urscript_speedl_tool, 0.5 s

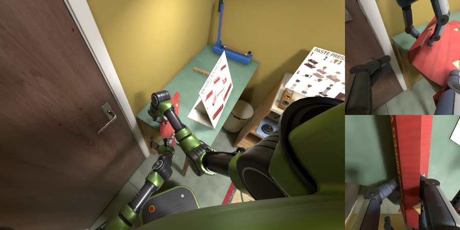R -61 800 464, 29 96 -2, 95 -29 -8, 2, tips 0 -10 145, 12 9 147, -12 9 147. L -90 809 362, -47 35 81, 88 26 39, 118, tips 0 103 128, 12 -33 147, -12 -33 147. Base. Head -20 57. Camera 1660, 0 84 54, 100 0 0

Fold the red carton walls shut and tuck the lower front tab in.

speedl(in_tool([0.001, -0.003, 0.012, 0.47, -0.01, 0.00]), a=5) # right
rq_move(255) # right
set_thumb([0.000, 0.026, -0.019]) # right
set_index([0.000, -0.026, -0.015]) # right
set_middle([0.000, -0.026, -0.015]) # right
speedl(in_tool([0.000, 0.000, -0.001, 0.00, 0.00, 0.00]), a=5) # left
rq_move(8) # left
set_thumb([0.000, 0.015, -0.015]) # left
set_index([0.000, 0.000, 0.000]) # left
set_middle([0.000, 0.000, 0.000]) # left
set_base([0.000, 0.000, 0.000])
set_head([0.00, 0.00])
